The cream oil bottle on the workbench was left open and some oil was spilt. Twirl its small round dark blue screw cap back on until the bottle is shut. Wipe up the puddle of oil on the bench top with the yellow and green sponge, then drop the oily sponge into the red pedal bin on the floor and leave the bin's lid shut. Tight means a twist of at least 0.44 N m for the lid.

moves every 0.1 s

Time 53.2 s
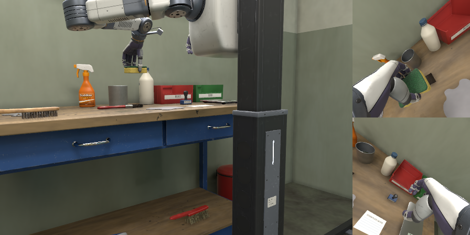C506 R525452640500600500443500582054t515512624i524582625m507582625r490540566l478539559e619390642 L454477598501600500557499418049t516489625i521425626m504426625r487429622l472429609e417436507

L522466547499491500500e510481572
L522466547500491500500e514478564
L521467547501491501500
L519470543501491501500
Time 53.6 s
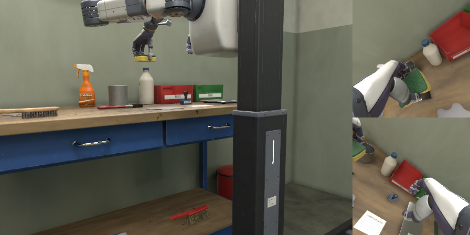C506 R525452640500600500443500582054t515512624i524582625m507582625r490540566l478539559e619389642 L463462619500600499568500426049t516489625i521425626m504426625r487429622l472429609e423428537

L515477533500493500500
L510484522500496500500
L504492510
hold
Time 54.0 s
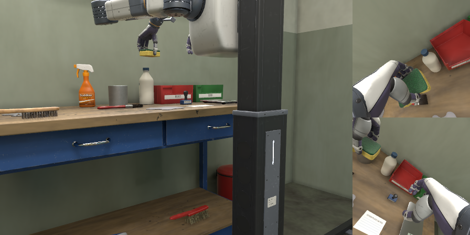C506 R526453641499600500443500582054t515512624i524582625m507582625r490540566l478539559e619389642 L467456627500600499572499430049t516489625i521425626m504426625r487429622l472429609e429424550

hold
hold
hold
B500499500
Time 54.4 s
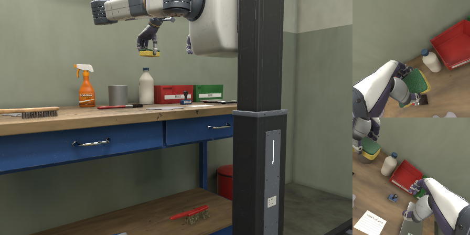C506 R525452640499600500443500582054t515512624i524582625m507582625r490540566l478539559e619390642 L467456627500600499572500430049t516489625i521425626m504426625r487429622l472429609e429424549

B500496501
B500491503
L501500500 B501487505
B501483506
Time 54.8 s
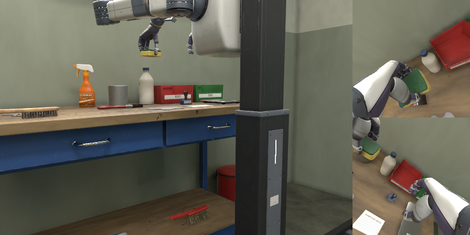C506 R527452642499600500442499582054t515512624i524582625m507582625r490540566l478539559e621389645 L469456629500600500572500431049t516489625i521425626m504426625r487429622l472429609e432424550

B499479506
B499475507
B500472509
B500468511
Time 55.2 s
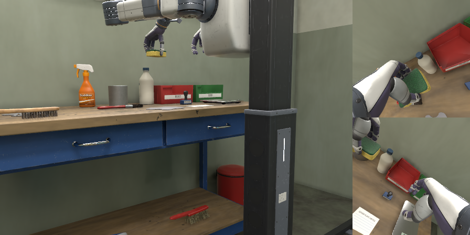C506 R534452648499600500441499580054t515512624i524582625m507582625r490540566l478539559e627389652 L476456633500600500574500433049t516489625i521425626m504426625r487429622l472429609e440424553

B499464512
B498461512
B498457513
B498453515
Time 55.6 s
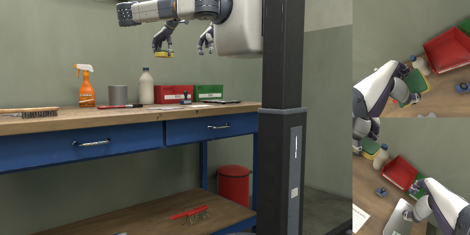C506 R542452656500600500438500578054t515512624i524582625m507582625r490540566l478539559e636389664 L485456639500600499576500435049t516489625i521425626m504426625r487429622l472429609e453424559

B497450516
B496447517
B495445517
B494442518
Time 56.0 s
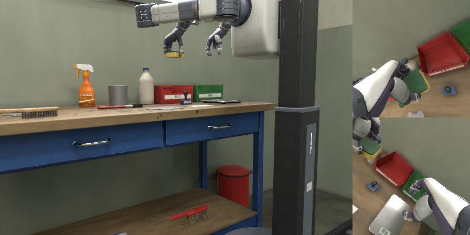C506 R557452669500600500433500575054t515512624i524582625m507582625r490540566l478539559e649389681 L501456648500600499580500440049t516489625i521425626m504426625r487429622l472429609e471424565

B493440519
B492437520
B491435521
B489434521
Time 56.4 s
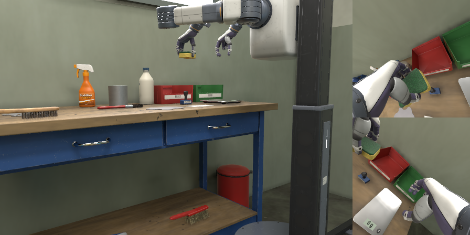C506 R573452682500600500429500570054t515512624i524582625m507582625r490540566l478539559e663389699 L518456658500600499583500445049t516489625i521425626m504426625r487429622l472429609e493424574

B488431522
B487431522
B485430522
B483428522
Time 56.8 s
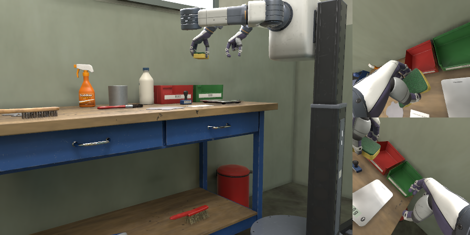C506 R589452695500600500425500566054t515512624i524582625m507582625r490540566l478539559e680389720 L536456668500600499587500450049t516489625i521425626m504426625r487429622l472429609e519424583

B482428522
B481429523
B480429523
B479428523
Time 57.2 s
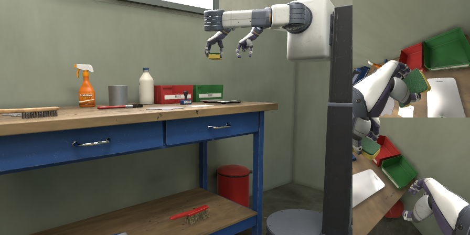C506 R611452712499600500420500560054t515512624i524582625m507582625r490540566l478539559e697390741 L560456680500600500590500457049t516489625i521425626m504426625r487429622l472429609e546424593

B477428523
B475429523
B475432523
B475433523
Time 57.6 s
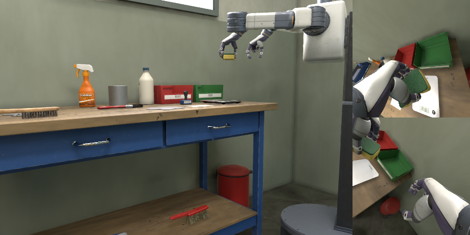C506 R631452726499600500416499554054t515512624i524582625m507582625r490540566l478539559e715390761 L582456691500600499593500463049t516489625i521425626m504426625r487429622l472429609e574424603

B473435522
B473437521
B474439520
B472441520
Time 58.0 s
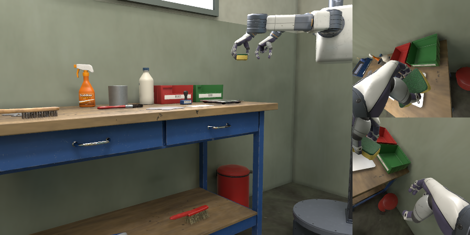C506 R649452738499600500412500548054t515512624i524582625m507582625r490540566l478539559e730389780 L603456700500600499595500470049t516489625i521425626m504426625r487429622l472429609e601424613

R500500500 B472443520
L500500499 B473445519
B473449518
B474452518
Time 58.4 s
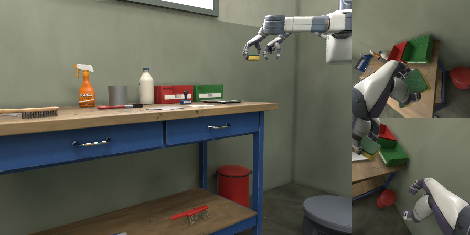C506 R666452749499600500410500543054t515512624i524582625m507582625r490540566l478539559e745389796 L622456708500600499597500475049t516489625i521425626m504426625r487429622l472429609e625424621

B475455517
B475458515
B476460514
B478463514
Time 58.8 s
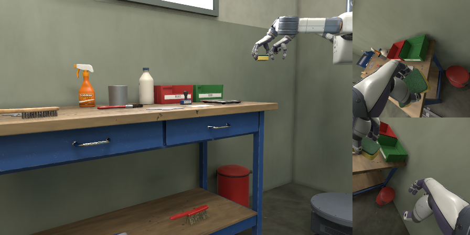C506 R678452756499600500408500539054t515512624i524582625m507582625r490540566l478539559e756390808 L635456713500600499598500479049t516489625i521425626m504426625r487429622l472429609e645424628

B480467513
B481471511
B483474510
B485477509
